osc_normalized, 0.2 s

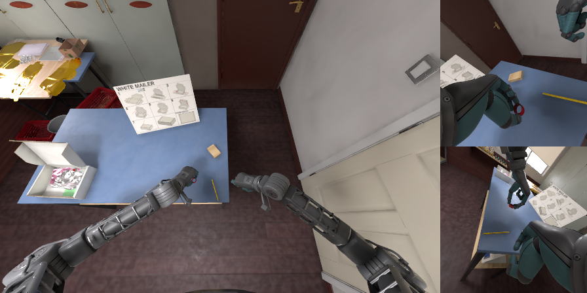R 359 -101 892, 0 0 -100, 46 89 0, 4, tips 17 33 106, 18 61 107, 6 44 74, -10 41 66. L 400 138 882, 4 -1 -100, -93 37 -4, 17, tips 15 -28 125, 24 -64 126, 6 -57 125, -10 -42 58. Base. Head 0 64. Camera 222 0 1621, 44 0 -90, 0 -100 0

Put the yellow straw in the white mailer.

[0.003, 0.139, -0.044, 0.013, -0.001, 0.218, 0.91, 0.000, 0.000, 0.000, 0.000, 0.000, 0.000, 0.000, 0.000, 0.000, 0.000, 0.000, 0.000, -0.130, 0.250, 0.072, -0.002, -0.016, 0.108, 0.95, 0.000, 0.000, 0.000, 0.000, 0.000, 0.000, 0.000, 0.000, 0.000, 0.000, 0.000, 0.000, 0.000, 0.000, 0.000, 0.000, 0.000]
